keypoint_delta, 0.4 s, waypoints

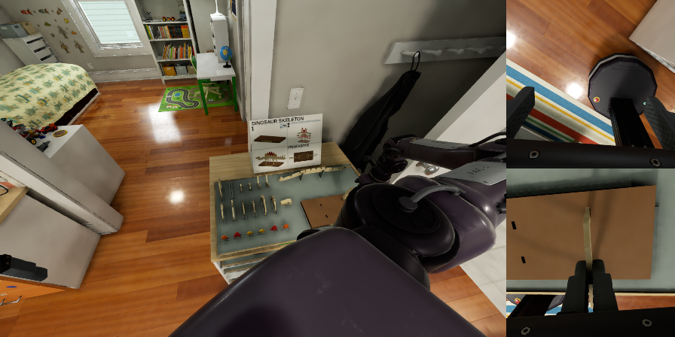R 472 643 416, -13 99 -3, 98 13 18, 4. L -448 368 25, 0 100 0, 77 0 64, 110. Base. Head -40 48. Camera 1588, 0 75 67, 100 0 0

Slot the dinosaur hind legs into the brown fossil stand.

R499503500504501500495500499 L500500499500500501500500501 B500500500 E500500
